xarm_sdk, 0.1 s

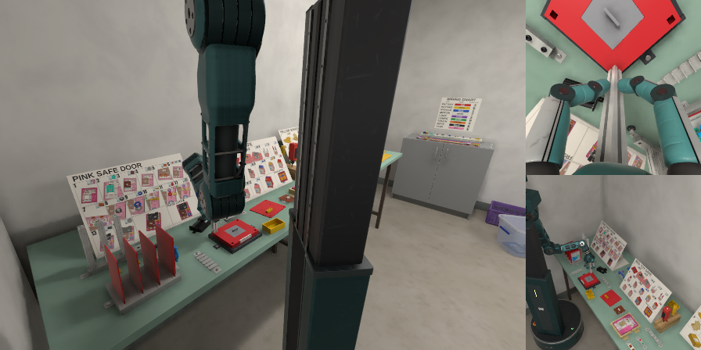R 167 -367 90, 1 -3 -100, 56 83 -2, 13, tips 0 -14 151, 13 8 151, -14 8 152. Base. Camera 59 439 559, -9 -93 -35, -100 9 1
arm.set_servo_cartesian([167.4, -366.6, 90.3, -179.0, 1.6, 145.9])
arm.set_gripper_position(75)
arm.move_thumb(0.0, -13.6, 151.2)
arm.move_index(13.0, 7.5, 151.0)
arm.move_middle(-13.7, 7.9, 151.9)
base.move(0.0, 0.0, 0.0)

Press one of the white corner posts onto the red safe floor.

arm.set_servo_cartesian([168.2, -365.1, 80.9, -179.7, 1.4, 146.0])
arm.set_gripper_position(3)
arm.move_thumb(-1.0, -2.5, 145.8)
arm.move_index(-1.4, 0.3, 143.5)
arm.move_middle(3.2, -3.0, 142.2)
base.move(0.3, 0.0, 0.0)
